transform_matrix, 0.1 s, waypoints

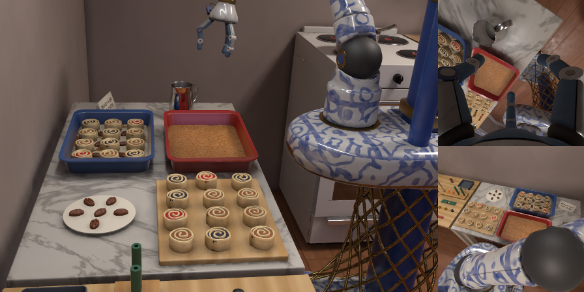R 366 -410 228, 17 14 -98, -98 8 -16, 99, tips 0 -58 146, 50 29 147, -50 29 147. Base. Camera 605 1214 631, -14 -90 -41, -99 14 5
matrix: -0.058 -0.984 0.168 0.366 -0.987 0.082 0.137 -0.410 -0.149 -0.158 -0.976 0.228; gripper: 0.099; thumb: 0.000 -0.058 0.146; index: 0.050 0.029 0.147; middle: -0.050 0.029 0.147
base: 0.000 0.000 0.000

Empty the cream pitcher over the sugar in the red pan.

matrix: 0.212 -0.961 0.179 0.444 -0.968 -0.181 0.174 -0.415 -0.134 -0.210 -0.968 0.192; gripper: 0.100; thumb: 0.000 -0.057 0.147
base: 0.000 0.000 -0.001
